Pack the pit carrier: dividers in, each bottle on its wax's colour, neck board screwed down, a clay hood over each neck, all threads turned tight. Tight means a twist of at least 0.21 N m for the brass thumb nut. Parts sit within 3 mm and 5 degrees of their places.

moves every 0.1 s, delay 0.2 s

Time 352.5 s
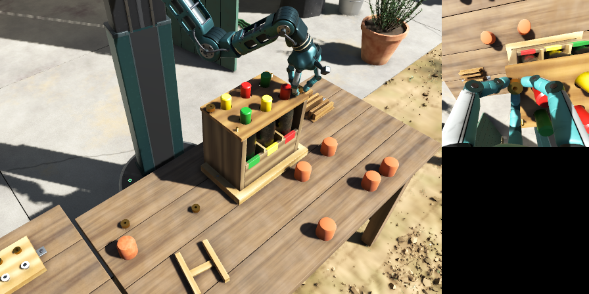C545 R564685499500600500400500501024t500480651i518510652m483510651e495661525

R500500500499448500500
R500500500500448500500t500498501i501500500m499501501
R500500499500461500500t500502500i495497499m504498499
R501500500500480500500t500506498i490494496m509495496
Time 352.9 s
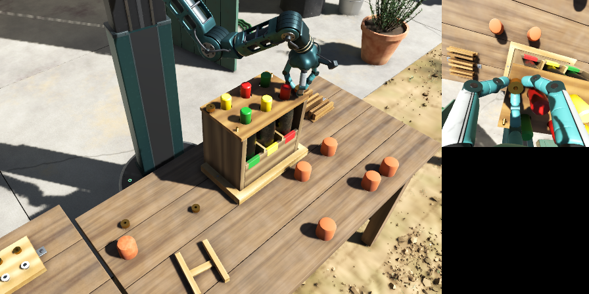C545 R564685499500600499419500441026t500479651i519511652m482510651e498656519

R500500500500512500500t500509497i487493494m512493494
R500500501501539500500t500507497
R500500501500553500500
R500499501500552500500t500505498i492495496m508495496
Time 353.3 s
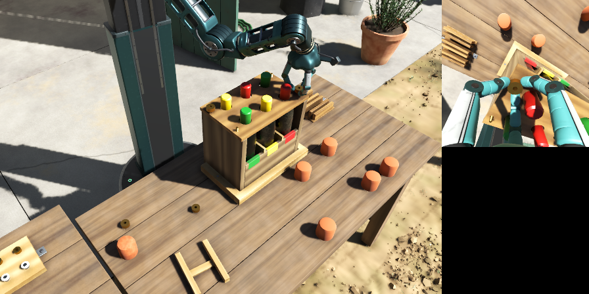C545 R564685499500600500414500448022t500480651i517510651m484509651e497657519

R501499501500539499500t500502499i497498499m503498499
R501499500500520499500t500499500i501500500m499500500
R500499500499489500500i501501500m499501500
R500500500499461500500t500499500
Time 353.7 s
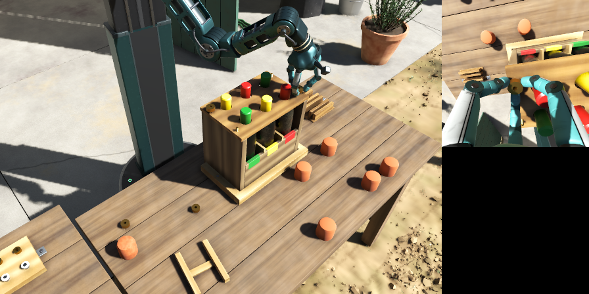C545 R564685499500600500400500501024t500479651i518510652m483510652e495660524

R500500500500448500500
R500500500500448500500t500497501i501501501m500500501
R501499499500462500500t500501500i496498499m503498499
R501500500500481500500t500506498i491495496m508495496
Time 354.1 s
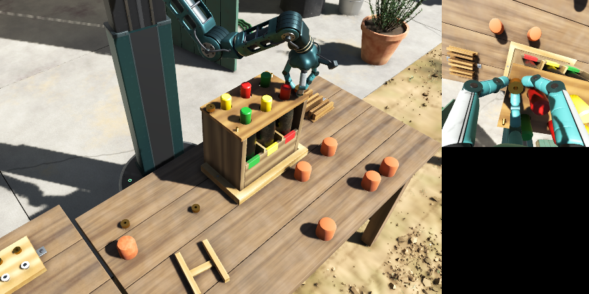C545 R564685499500600499420500441026t500478651i519511652m482510652e498656519

R500500500500512500500t500510496i487492493m513493493
R500500500501539500500i488493494m512493494
R500499500501552500500t500505498i491495496m509495496
R500499501500552500500t500502499i495497498m505497498
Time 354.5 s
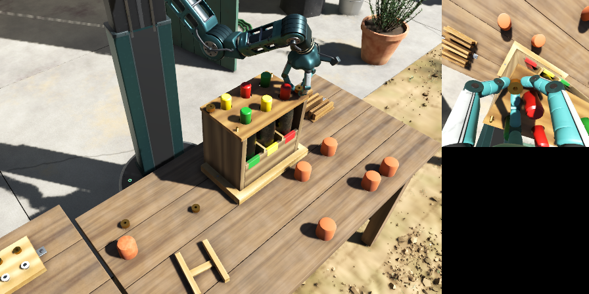C545 R564685499500600500414500449022t500481651i517510651m484509651e497657519

R500499501499539499500t500501499i498499499m502499499
R500499501499519499500t500499500i501500500m499500500
R500499500500488500500
R500500500500461501500
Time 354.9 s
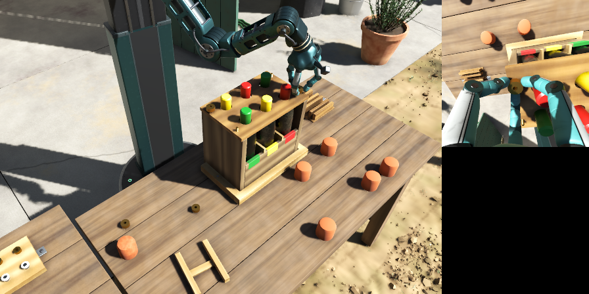C545 R564685499501600500400501501024t500479651i518510651m483510651e495661525

R500500499500448500500
R500500500500448500500t500497502i502501501m500500501
R500500500500461500500t500501500i497498499m503498499
R501500500500481500500t500505498i492495496m509495496
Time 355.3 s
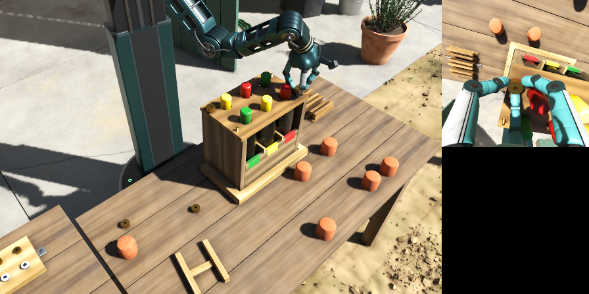C545 R564685499500600499419500441026t500478651i519511652m482510652e498656519

R500500499500512500500t500510496i487492494m513493494
R500500500501539500500m512493494
R500499500500553500500m512493494
R500499501500552500500t500505498i492495497m509495496
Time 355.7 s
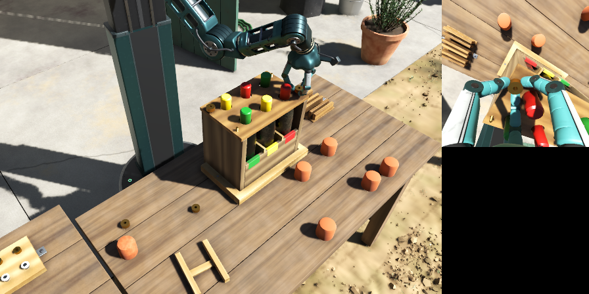C545 R564685499500600500414500448022t500481651i517510651m484509651e497656519

R500499500500538499500t500502499i497498499m503498499
R500499500500519499500t500499500i501500500m499500500
R500500500499489500500
R500500500499461500500
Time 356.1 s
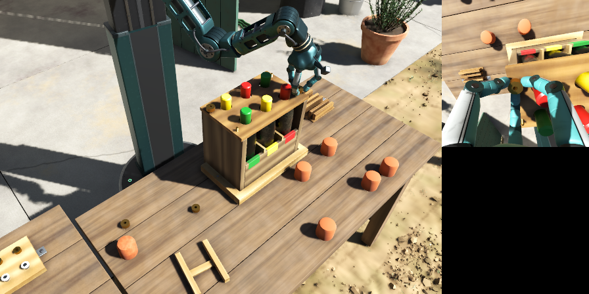C545 R564685499500600500400500501024t500480651i518510652m483510652e495660524

R500500500500448500500
R500500500501448500500t500497502i501501501m499501501
R500500500501461500500t500502500i496498499m504498499
R501499500500480500500t500506498i491495496m509495496
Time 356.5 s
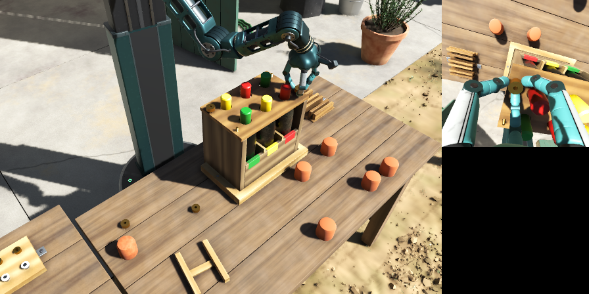C545 R564685499500600500419500441026t500478651i519511652m482510652e498656519

R500500500500512500500t500510495i487492493m513492493
R500500500500539500500t500507497i488493494
R500499500500552500500t500507497i488493494m513492493
R500499500500552500500t500506498i491495496m510494496
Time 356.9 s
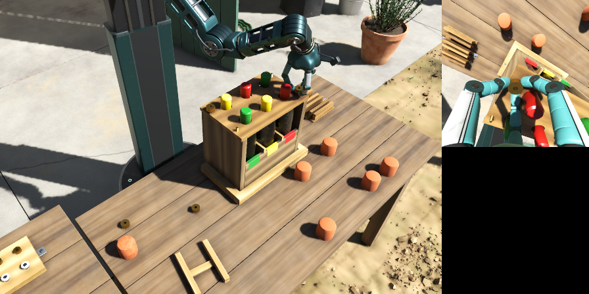C545 R564685499500600500414500448022t500481651i517510651m483510651e497657519

R500499500500539499500t500502499i497498499m503498499
R500499500500520499500t500499500i501500500m499500500
R500499500500488500500i501501500m499501500
R500500500499461501500
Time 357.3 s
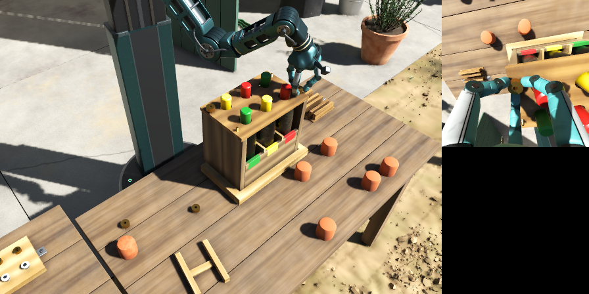C545 R564685499500600500400500501024t500480651i518510652m483510652e495661524

R500500500499448500500
R500500500500448500500t500497501i501501500m499500500
R500500500501463500500t500502500i496498499m504497499
R500499500501480500500t500506498i491495496m510494496
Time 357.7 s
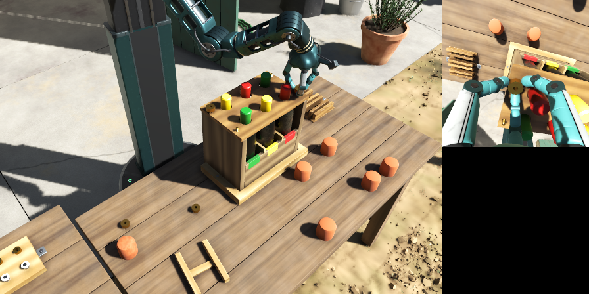C545 R564685499500600499419499441026t500479651i519511652m482511652e498656519

Rt500510496i487493494m514492493
R500500500500498500500t500506498i490494496m510494495
Ri490494495
Rt500505498m510494495
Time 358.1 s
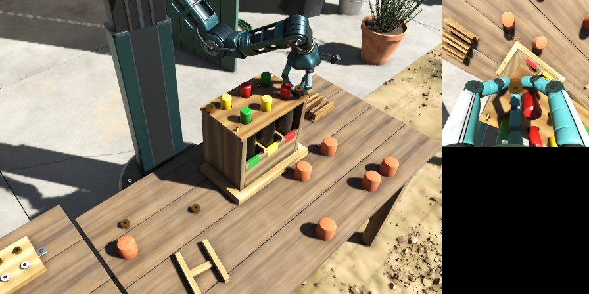C545 R564685499500600500431500427022t500481651i517510651m484509652e499654517

R501500500500504500500
R501500500500520500500
R500500500500539500500
R500500500500550500500
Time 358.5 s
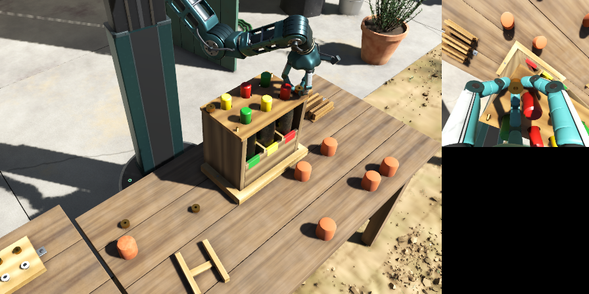C545 R564685499500600500423500436022t500481651i517510651m483510652e499655518

R500500500500551500500t500504498i492496496m508495496
R500500500500538499500t500501499i497498499m503498499
R500500500500519499500t500499500i501500500m499500500
R500500500499488500500t500499500i501501500m499501500
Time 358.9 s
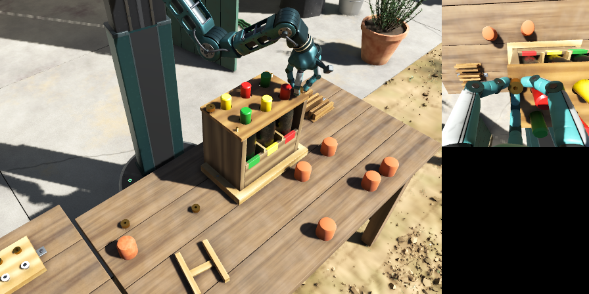C545 R564685499500600500400500497022t500481651i518510651m483510652e495660524

R500501500499461501500t500499500m499501500
R500500499500448501500
R500500500501448500500t500497501i501501500
R500500500501461499500t500502500i496498499m505497498
